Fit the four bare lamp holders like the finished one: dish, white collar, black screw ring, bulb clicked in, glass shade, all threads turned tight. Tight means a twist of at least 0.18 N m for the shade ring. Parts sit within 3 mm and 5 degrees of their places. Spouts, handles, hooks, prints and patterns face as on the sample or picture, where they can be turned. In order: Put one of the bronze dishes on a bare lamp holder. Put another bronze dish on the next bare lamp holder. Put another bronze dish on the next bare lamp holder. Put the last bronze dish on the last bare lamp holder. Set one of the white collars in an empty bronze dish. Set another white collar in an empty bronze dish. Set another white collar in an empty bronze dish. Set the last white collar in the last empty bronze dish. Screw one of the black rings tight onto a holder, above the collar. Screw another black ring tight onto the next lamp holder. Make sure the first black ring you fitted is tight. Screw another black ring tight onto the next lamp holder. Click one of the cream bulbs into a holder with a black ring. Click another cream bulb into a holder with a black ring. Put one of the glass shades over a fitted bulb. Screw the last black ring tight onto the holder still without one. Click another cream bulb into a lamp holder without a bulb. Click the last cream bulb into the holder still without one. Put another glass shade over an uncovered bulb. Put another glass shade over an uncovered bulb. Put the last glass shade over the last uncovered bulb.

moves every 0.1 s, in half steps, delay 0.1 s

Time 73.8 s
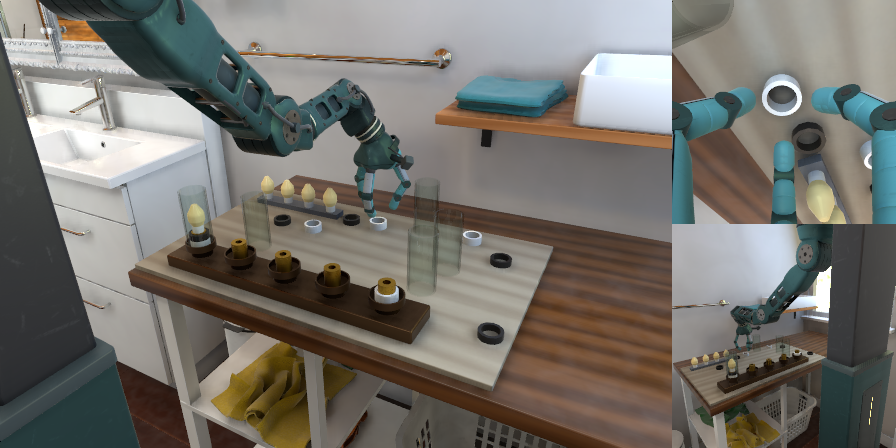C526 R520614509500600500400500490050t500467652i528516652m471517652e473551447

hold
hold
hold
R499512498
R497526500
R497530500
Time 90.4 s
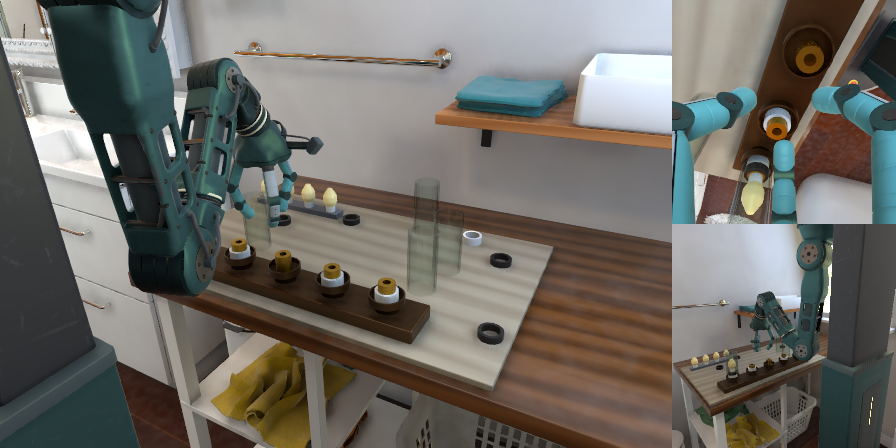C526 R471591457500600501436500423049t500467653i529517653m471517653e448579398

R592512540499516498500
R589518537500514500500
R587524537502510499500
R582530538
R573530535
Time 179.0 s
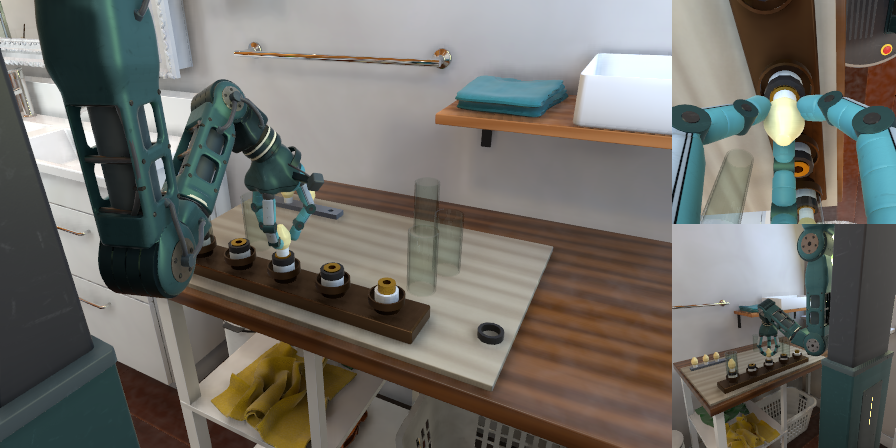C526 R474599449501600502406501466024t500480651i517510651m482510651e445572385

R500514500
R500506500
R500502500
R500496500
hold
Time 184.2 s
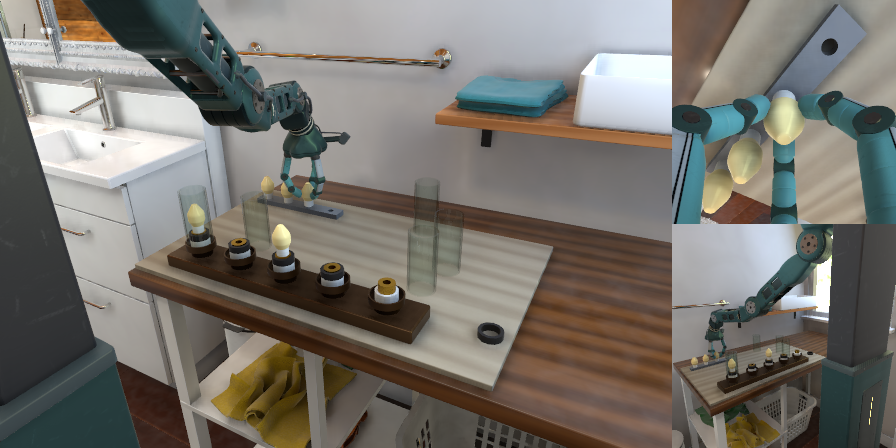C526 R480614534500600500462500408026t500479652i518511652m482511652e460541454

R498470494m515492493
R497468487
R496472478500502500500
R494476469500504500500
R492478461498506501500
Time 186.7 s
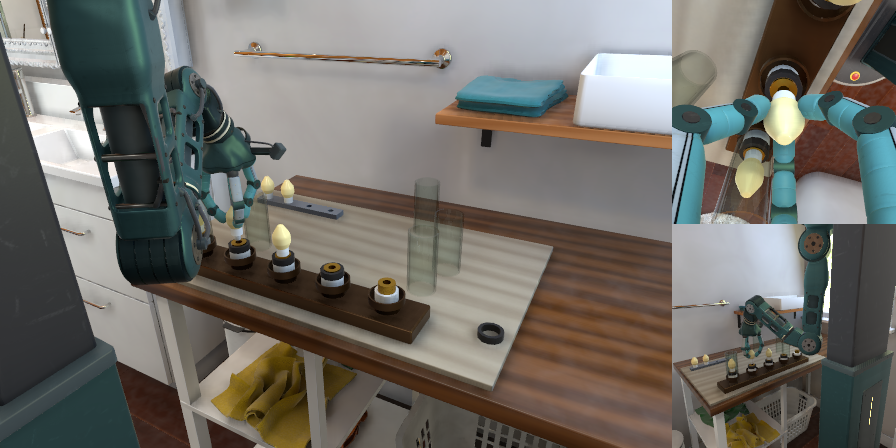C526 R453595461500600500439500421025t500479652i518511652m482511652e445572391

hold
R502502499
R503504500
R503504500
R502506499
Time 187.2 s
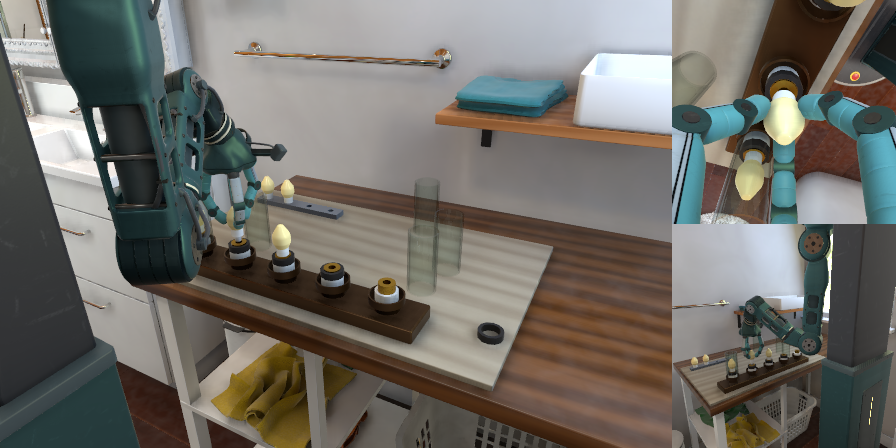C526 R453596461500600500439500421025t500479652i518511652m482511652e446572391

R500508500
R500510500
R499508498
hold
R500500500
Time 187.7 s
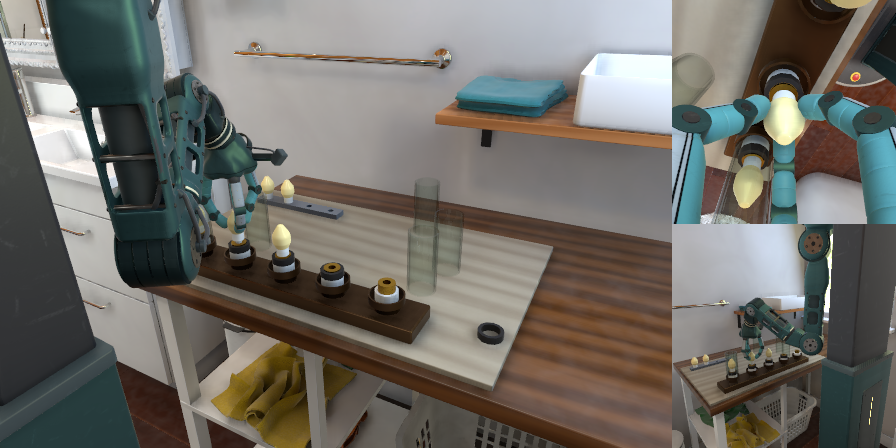C526 R453598461500600500439500420025t500479652i518511652m482511652e446572390

hold
R500500500t500515493i481489488m518489490
R500506500t500523488i472483480m527484482
R500512500t500525487i470482478m530483480
R500516500t500525486m530483479
R500516500
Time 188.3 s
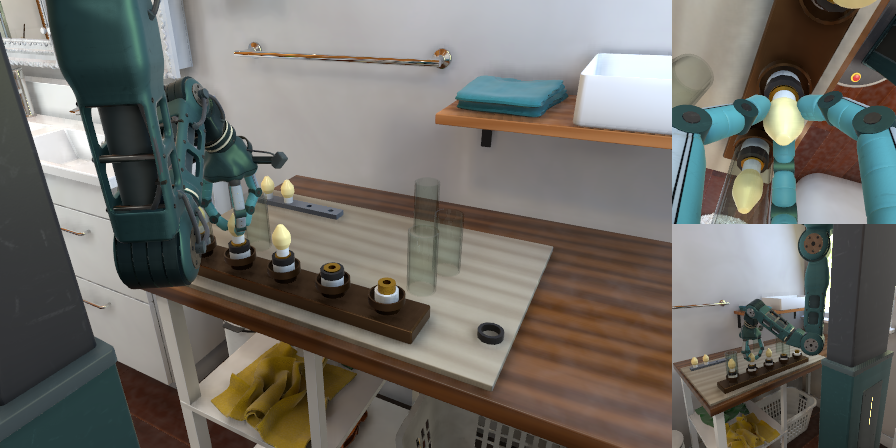C526 R453599461500600500439500420024t500480652i518510651m482510651e446572389

R500520500m529483480
R500522500
R502522499
hold
R502514499
R502506499
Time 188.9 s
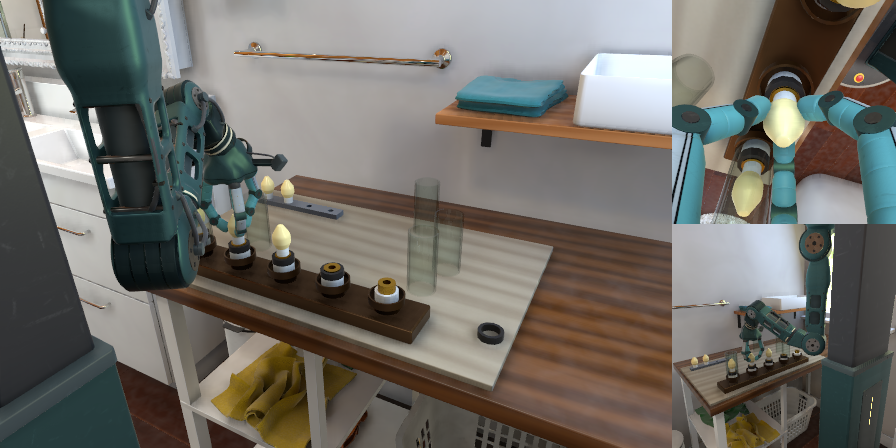C526 R453600461500600501439501421024t500480651i518510651m482510651e446572388

R502500499
R502496499
R502496499
hold
R502496499
hold
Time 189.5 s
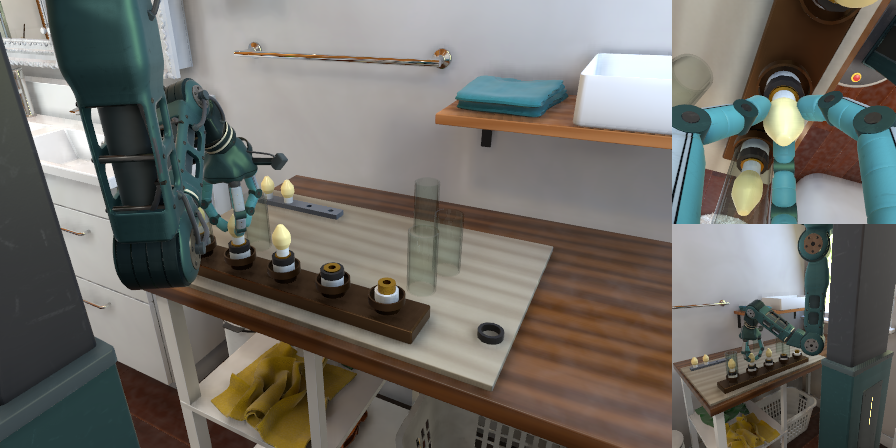C526 R453599461500600500439500420025t500480652i518510651m482510651e446572389

Rt500519491i477486486m523487486
Rt500507497i491495496m509495496
R502498499t500499500i501500500m499500500
Rt500499500
R500498500t500499500i501501500m499501500
R500496500t500498499i501501499m499501499
R500494500t500495500i505503500m496502500
R500494500t500494500i505503500m495503500
Ri505503501
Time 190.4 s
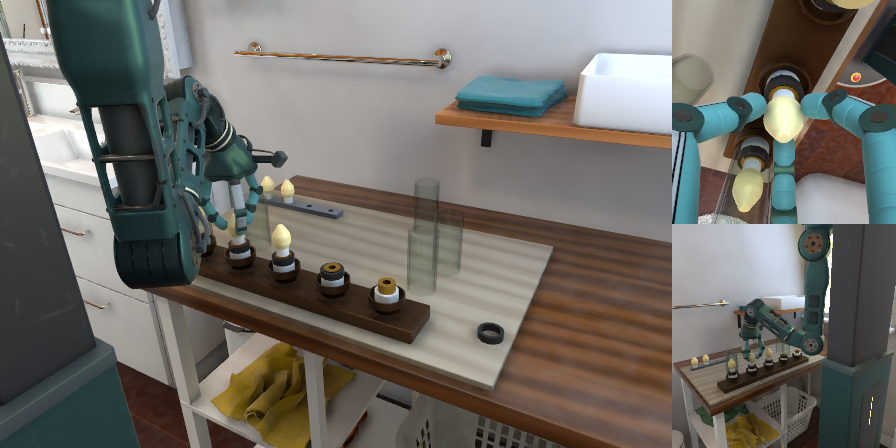C526 R453598461500600500439500421035t500474652i522513652m478513652e446572389

hold
hold
R500500500
R500490500e500488497
R500474500e500472497
R500460500e500460500
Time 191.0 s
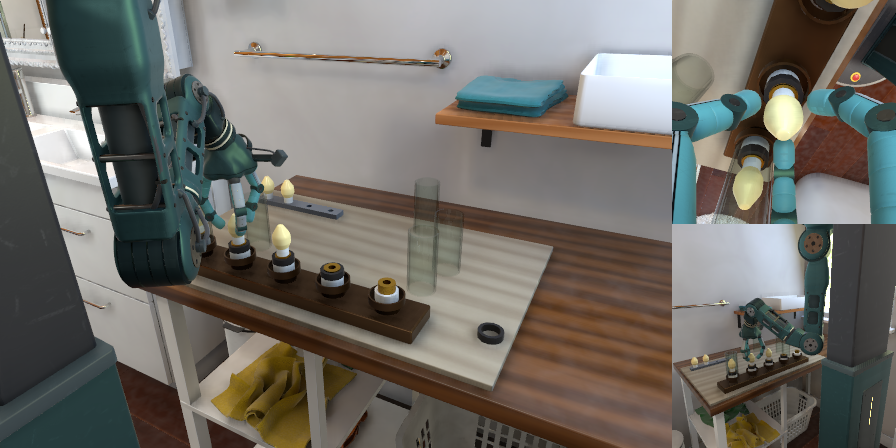C526 R453597461500600500439500421042t500471652i525515652m474515652e446571390

R500454500e500458500
R500454500e500456500
R500466500e499460496
R500484500e501476494
hold
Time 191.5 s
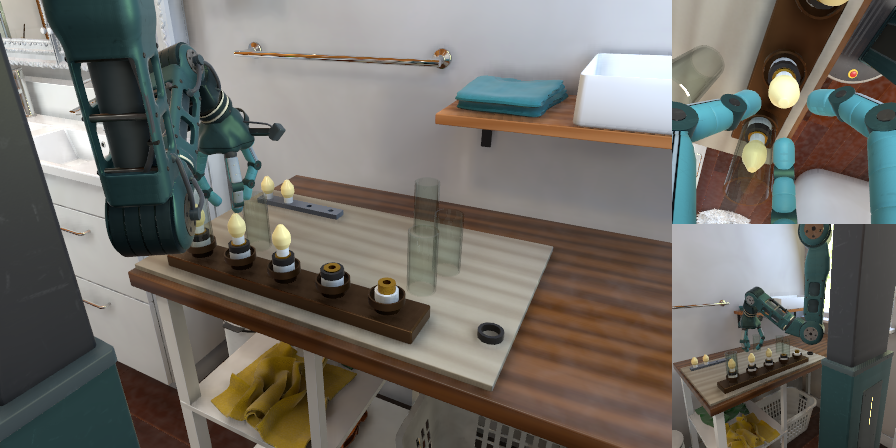C526 R453586461500600500439500420042t500471652i525515652m474515652e446560390

hold
R500498500
hold
hold
R513498497500504500500
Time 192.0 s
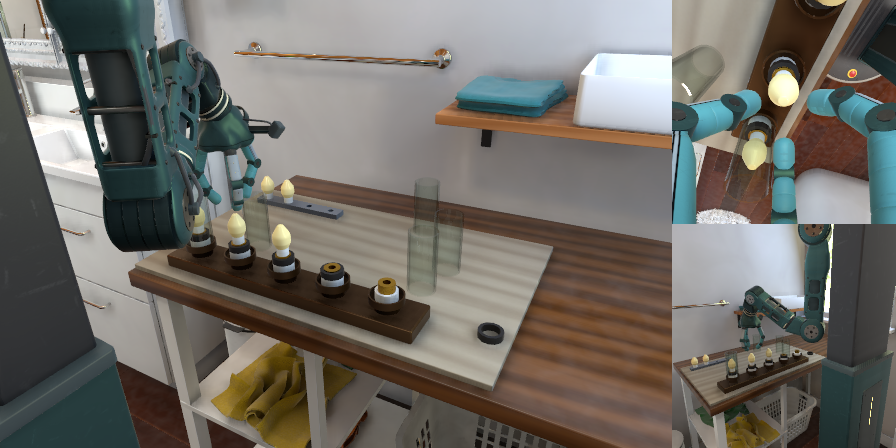C526 R453586461500600500439500420042t500471652i525515652m474515652e446559389

R531496494500510500500t500497500i502501500m498501500
R557492489500520500500t500491500i507504500m493504500
R579490484500528500500t500490500i509505500m492505500
R597492481500532500500
R605496479500534500500
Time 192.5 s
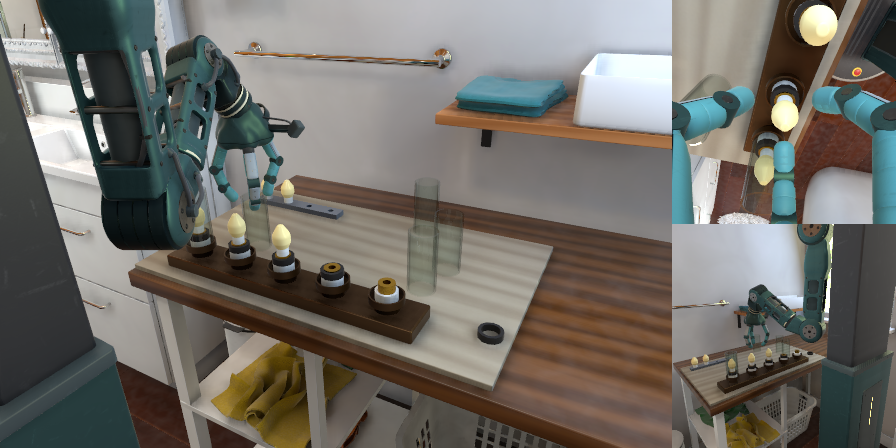C526 R464584459500600500429500429055t500464652i531518652m469518652e446559390

R607500478500532497500
R608504480500530497500
R608508480499530498500
R608510480499528498500
R608512480499524498500
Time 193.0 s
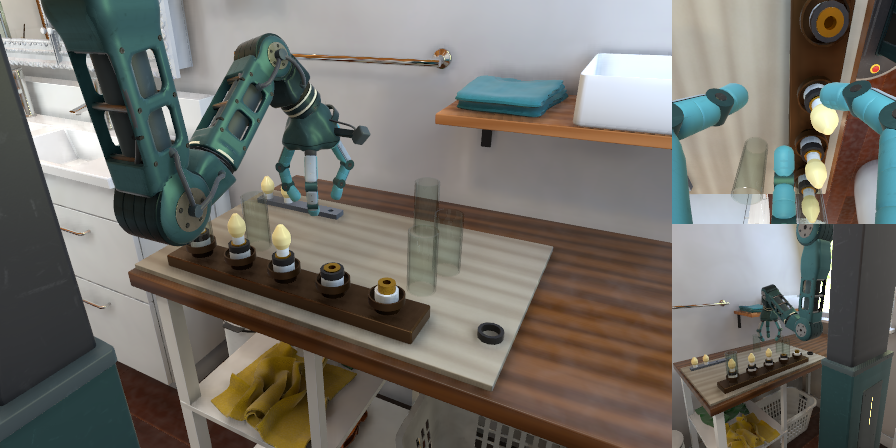C526 R492585454499600500412499453062t500460652i534520652m466520652e449559395

R607512478500524497500
R607512478500522497500
R605514479499520498500
R595516482499518498500
R580518486500516497500
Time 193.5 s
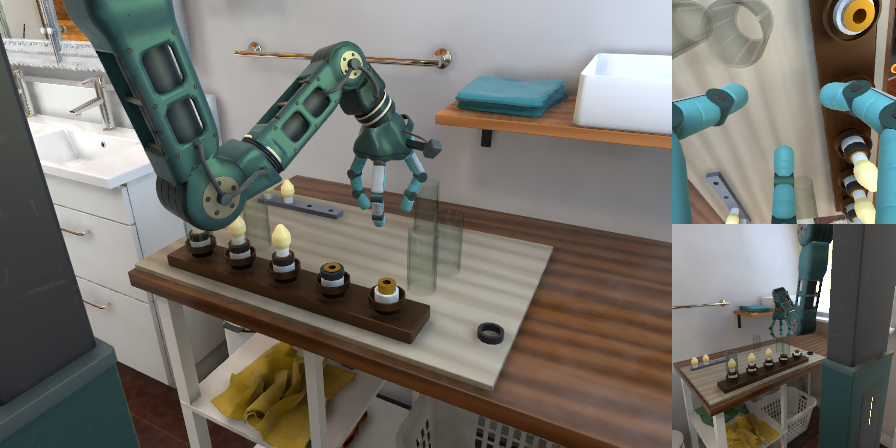C526 R521588448499600500404499473063t500460652i534520652m466520652e460557402

R555520490500510497500
R532520496
R513512497500502500500
hold
R500500500
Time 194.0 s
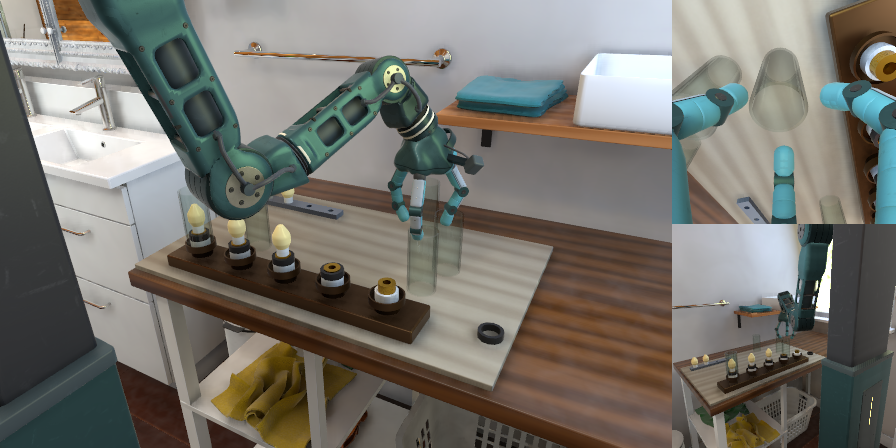C526 R534593445499600500402499481063t500460652i534520652m466520652e466555405

hold
hold
R501512504
R502528506t500501500i499499500m501500500
R502538506t500500501
R501538504t500505500i493496499m506496499
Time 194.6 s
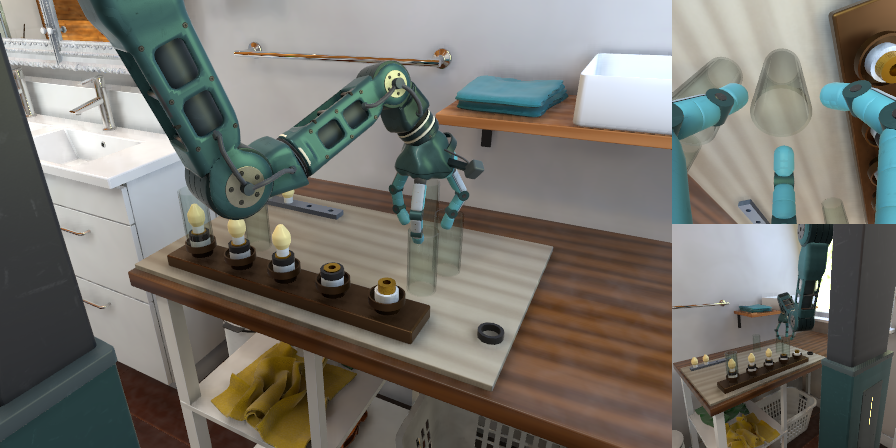C526 R534595446500600500402500481063t500460652i534520652m466520652e466556405

R498530501t500503500i497498500m502499500
R500518500t500505500i496498500m503498500
R500508500t500504500i497498500m503498501
Rt500504500i496498500
Rt500505500i496498500m503498500
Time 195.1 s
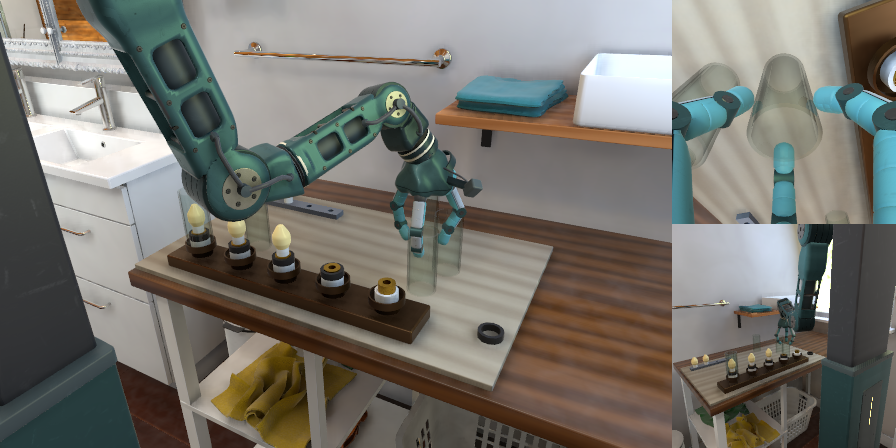C526 R535602446500600500402500481052t500466652i529517652m470517652e465556404

Rt500499500i501501500m504498500
Rt500503499i497498499m504498499
R499498498t500509497i489494496m511494496
R499494498t500515495i481489493m517490493
R500484500t500516495i480488492m519489492
R496472501
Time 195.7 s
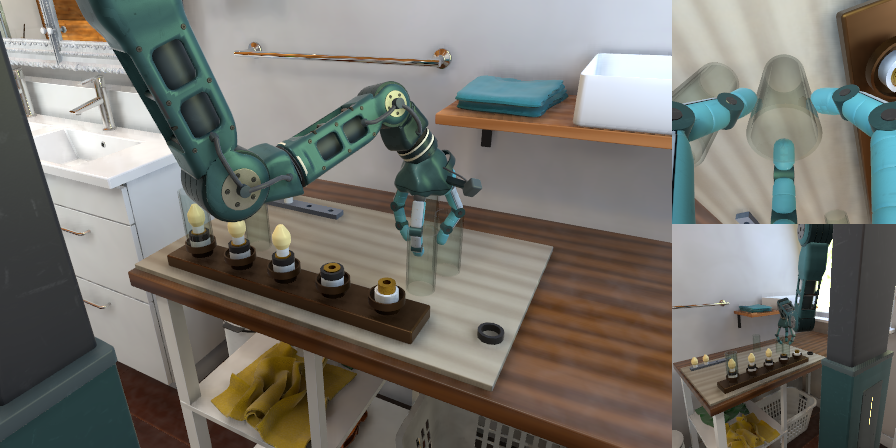C526 R534602446499600500402499481046t500468652i527516652m473515652e465556404

R475456507500496497500i481489492
R449442512499490498500
R427438516500488500500
R413440519500486500500
R409442520498486501500
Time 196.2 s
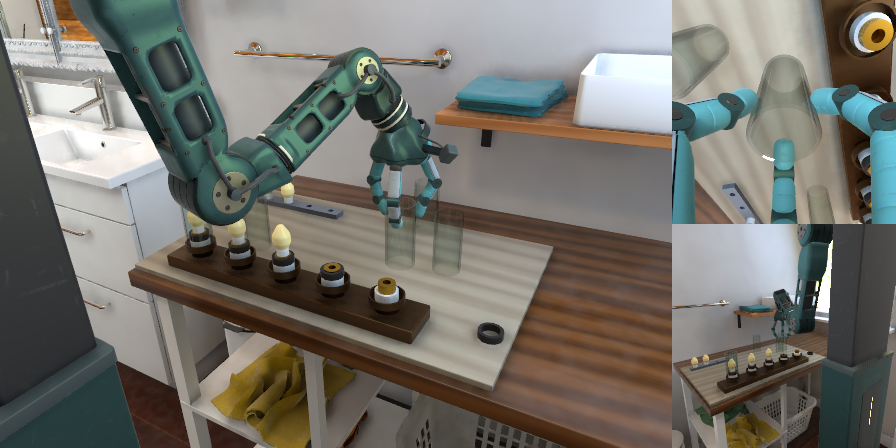C526 R523588449501600500403501475046t500468652i527516652m474515652e461557403

R410442521500488503500
R413442522500486503500
R410444521500484503500
R410446521500478500500
R409450523500472500500
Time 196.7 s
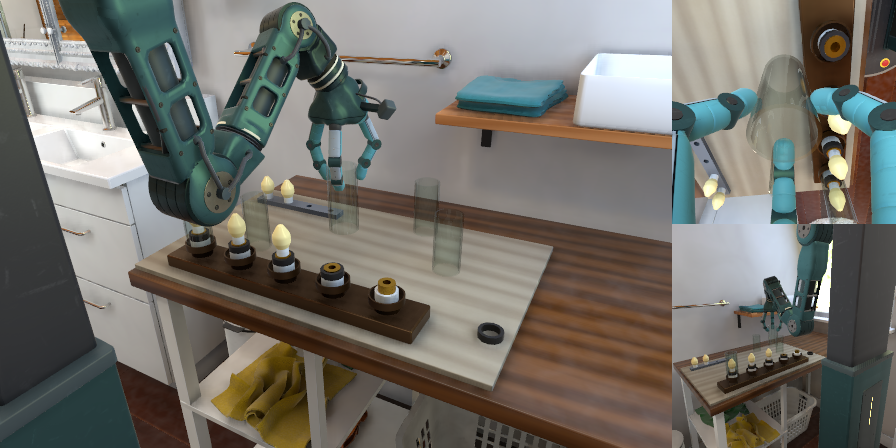C526 R499573454501600500408501462046t500468652i527516652m474515652e455558404

R412460520500466503500
R418470518500464503500
R422480517500464503500
R422486517498464501500
R426492512498468501500
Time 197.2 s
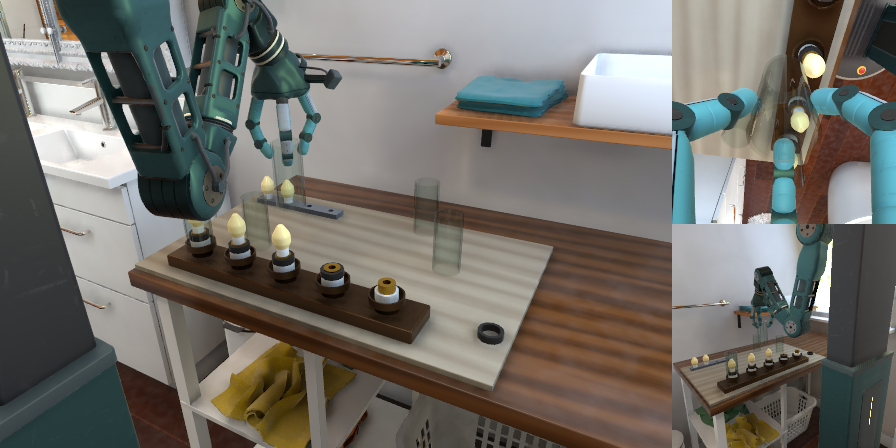C526 R476565459501600500424501435046t500468652i527516652m474515652e451558406

R431498508501474502500
R442502507501480502500
R454504505501486502500
R464504503498490501500
R471504502498492501500t500515494i482488492
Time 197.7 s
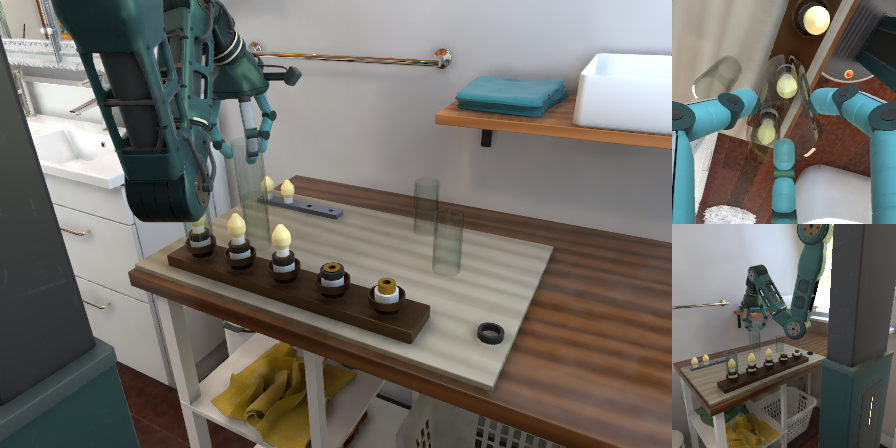C526 R460565461501600500438501421046t500468652i527516652m474515652e447558405

R477504503501494502500i482488492
R481506502501496502500i482488492
R483506501500496500500i482488492
R484506499500496500500i482488492
R484508499i482488492
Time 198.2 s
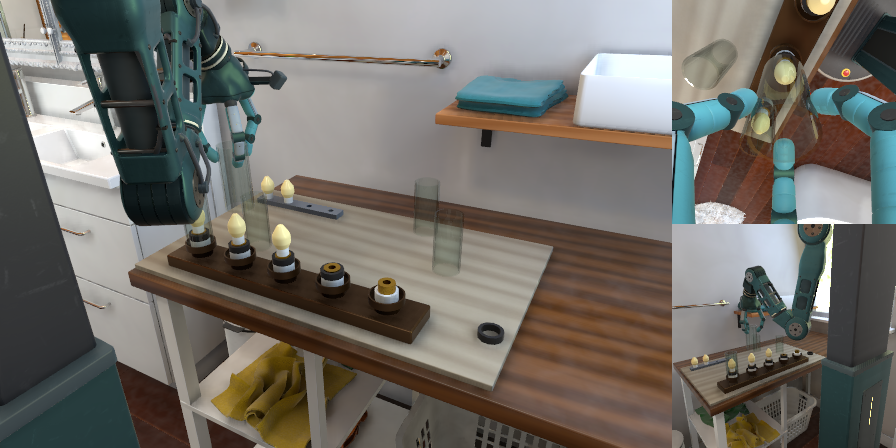C526 R455566462501600500443500418046t500468652i527516652m474515652e445558404

R487512500500498500500i482488492
R493514501i482488492
R497514500i482487492
R500516500i482487492
R500516500i482487492
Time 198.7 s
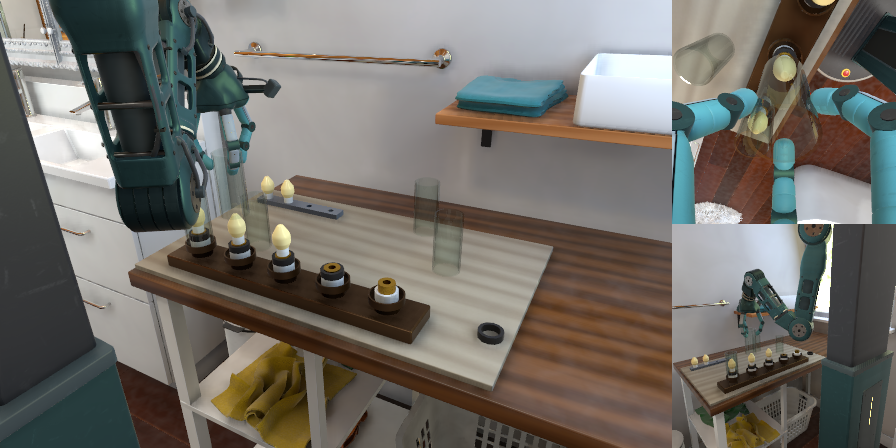C526 R452570462501600500444500417046t500468652i527516652m474515652e445559401

R500516500i482487492
R500516500i482487492
R500520500i482487492
R500520500i482487492
R500522500i482487492
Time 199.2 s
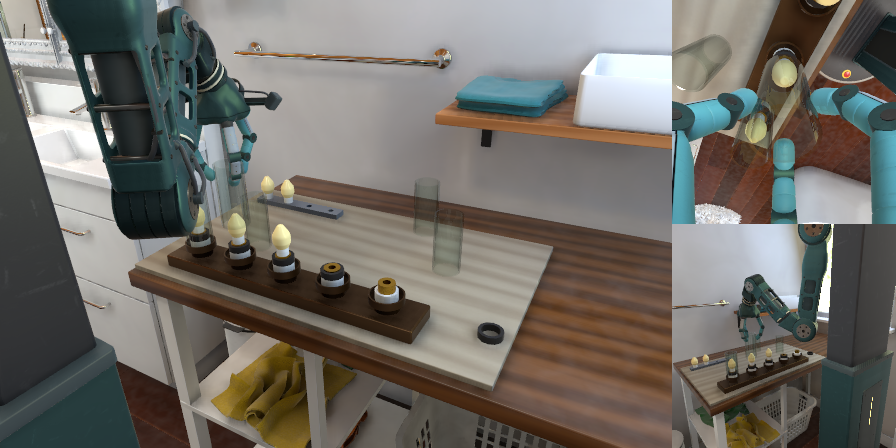C526 R452575462501600500444500417046t500468652i527516652m474515652e445559397

R502522499i482487492
R502516499i482487492
Ri482487492
Ri482487492
Ri482487492
Ri482487492
R499512498i482487492
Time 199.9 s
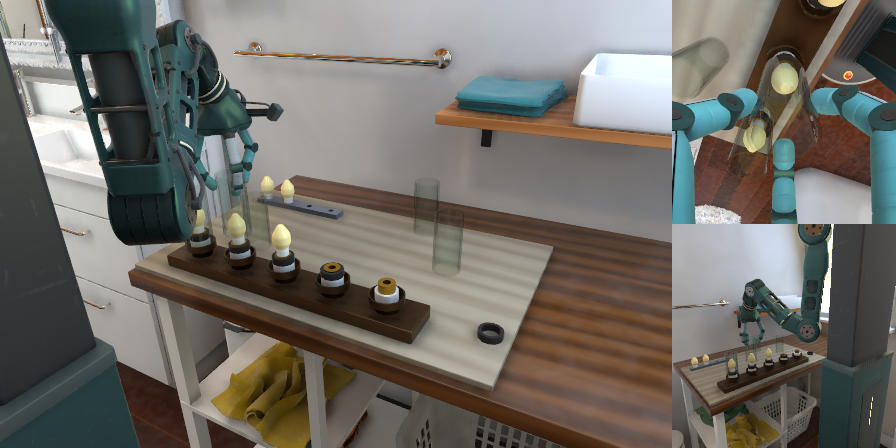C526 R453579462501600500444500417046t500468652i527516652m474515652e445559393

R498526497i482487492
R498536497i482487492
R499538498i482487492
R500532500i482487492
R500520500i482487492
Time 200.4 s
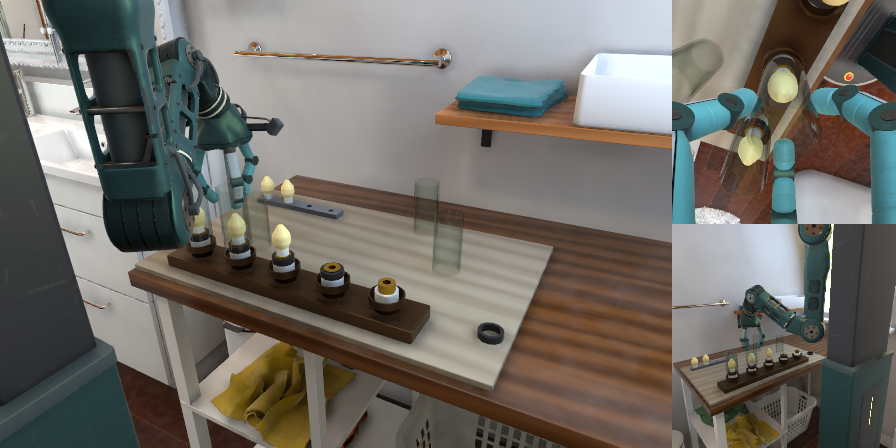C526 R452586461501600500444500417046t500468652i527516652m474515652e446559389

R500514500i482487492
R500514500i482487492
R500510500i482486492
Ri482486492
Ri482486492
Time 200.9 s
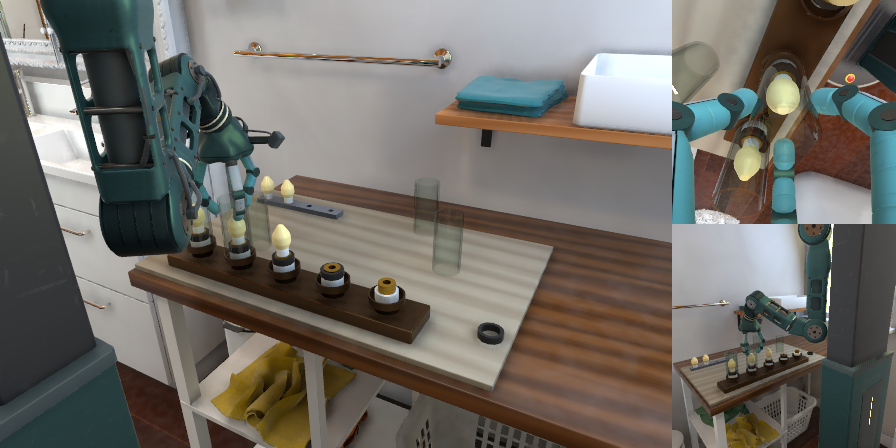C526 R452591461501600500444500417046t500468652i527516652m474515652e446559386

Ri482486492
Rt500513496i485488493m515491494
R500502500t500505499i493495498m507496498
R500506500t500499500i501500500m499500500
hold
Rt500499500i501501500m499501500
Rt500498500i502501500m498501500
Rt500496500i504502500m496502500
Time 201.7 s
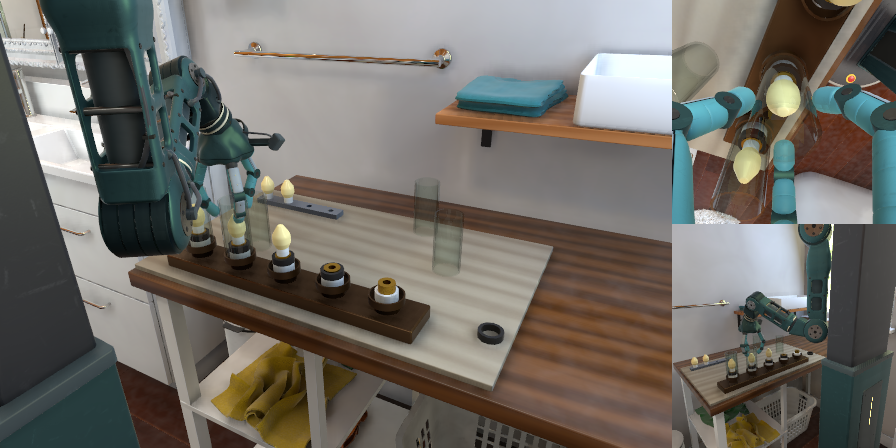C526 R452591461501600500444500417050t500466652i529517652m472516652e446559386

Rt500494500i505503500m494503500
Rt500496500
hold
hold
R500488500
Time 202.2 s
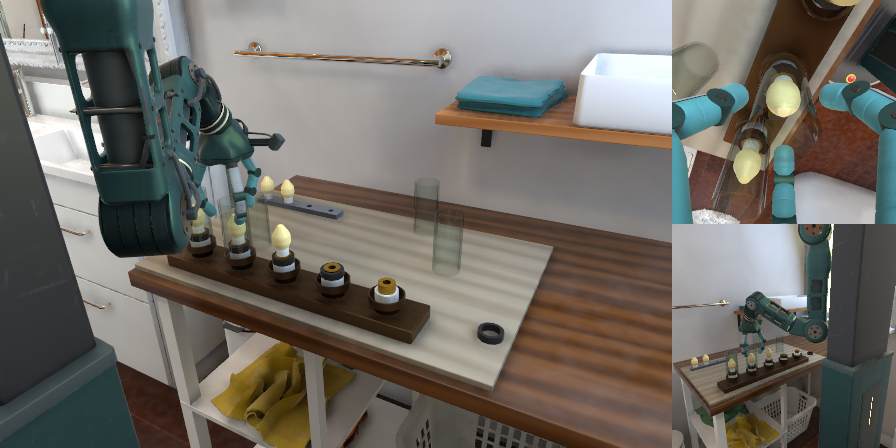C526 R452591461501600500444500417062t500461652i534520652m466520652e446559386

R500474500
R500464500
R502460499
R509462495500502500500
R519468493500506500500t500502500i499499500m501499500
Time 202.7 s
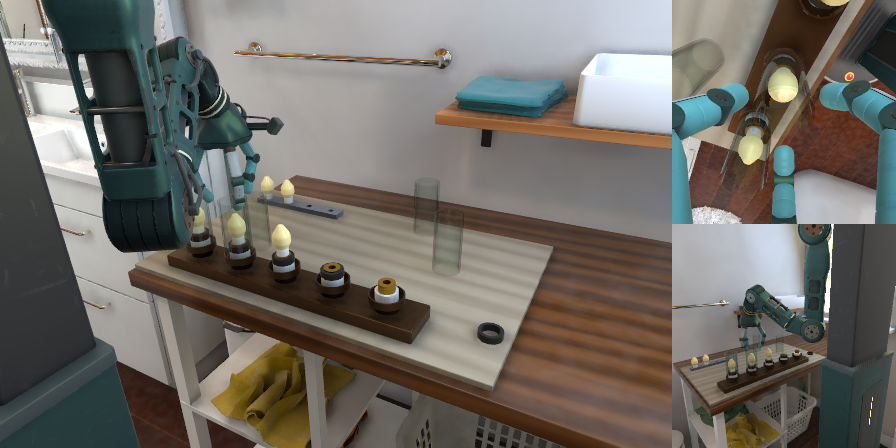C526 R452583461501600500443501418062t500461652i534520652m466520652e446559389

R529476485498510501500t500505500i496498500m504498500
R538482481498514501500
R552488475500518500500t500501500i499499500m501499500
R565492470500524500500t500504499i495497499m505497499
R579500462499528498500t500501500i499500500m501499500
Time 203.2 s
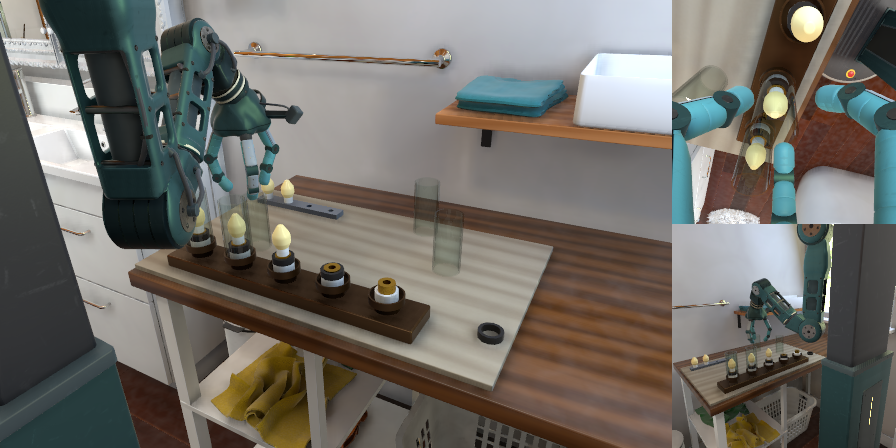C526 R463578456500600500434500425055t500465652i531518652m469518652e446559390

R590508456499532498500t500504499i495497499m505497499
R596518454499534498500t500499500i500500501m500500501
R597526453499534498500
R596536454500532497500
R594540455500530497500
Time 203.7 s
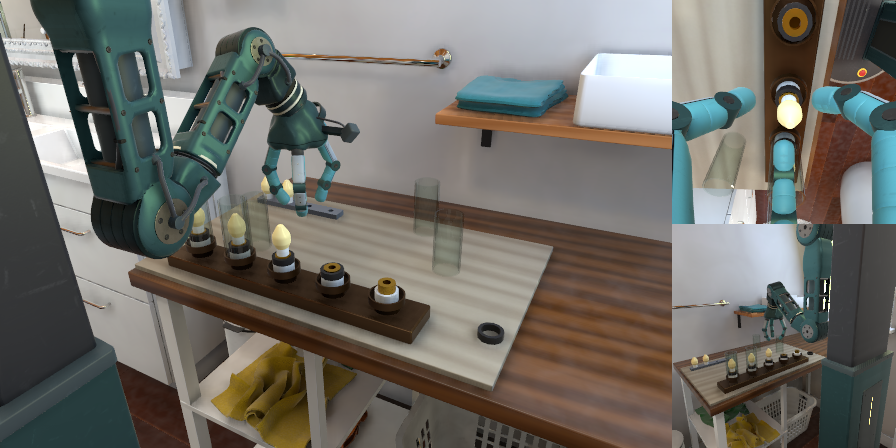C526 R487582444499600500414499448050t500466652i529517653m471517653e444559387

R593542456499528498500
R593544456499526498500
R594544455500524497500
R595542457500524497500
R595540457499522498500
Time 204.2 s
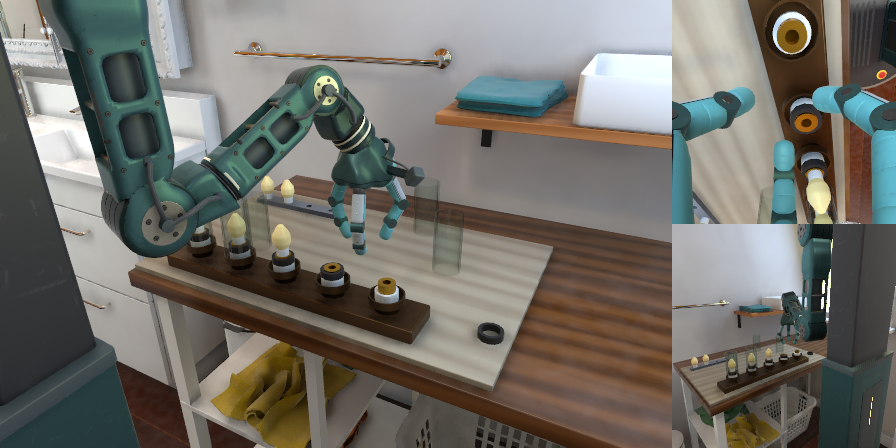C526 R512594432499600500404500471051t500466652i529517653m471517653e445559389

R594540455499522498500
R596540454500520497500
R597538455500520497500
R595538457499520498500
R593540456499518498500
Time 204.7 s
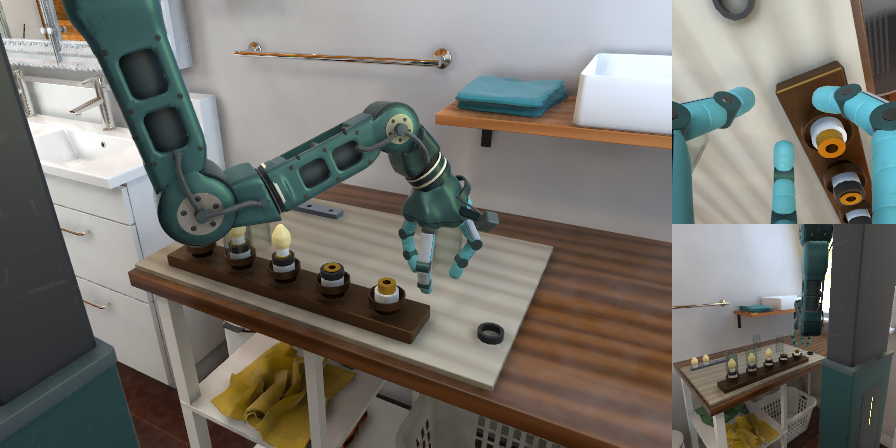C526 R535603421499600501401499488051t500466652i529517653m471517653e458558394

R583540461499514498500
R571538468500512497500
R548534480500508497500
R527528489499504498500
R510518497499502498500
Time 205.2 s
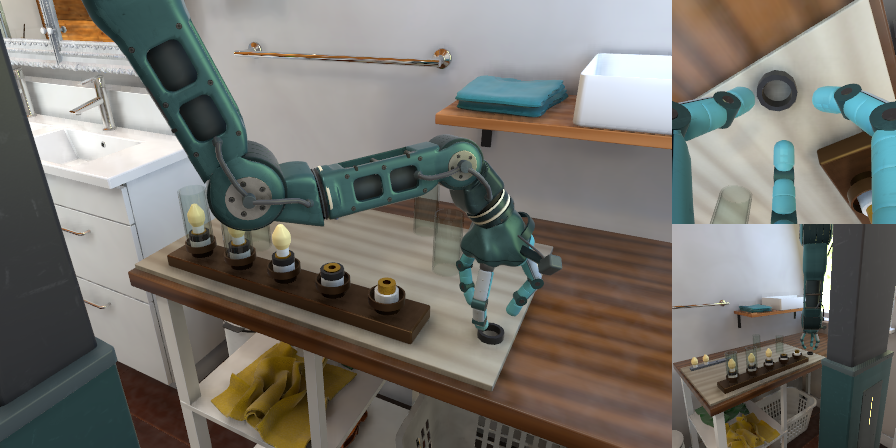C526 R555614411499600501400499501051t500466652i529517653m471517653e473555396

R503506500
hold
hold
R502512503
R502526506t500501501i497498500m503498500
